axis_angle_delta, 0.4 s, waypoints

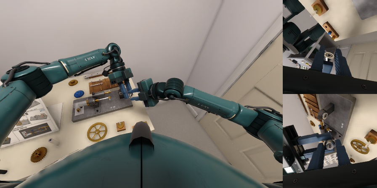R 431 44 164, 33 76 -57, -56 -33 -76, 25. L 443 64 154, -56 -32 -76, 76 -56 -32, 23. Base. Head 0 50. Camera 106 0 561, 64 0 -77, 0 -100 0

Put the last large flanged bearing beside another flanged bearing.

right position: -0.2 -0.5 0.4; gripper: 2.9
left gripper: 0.0
base: 0.0 0.0 0.0
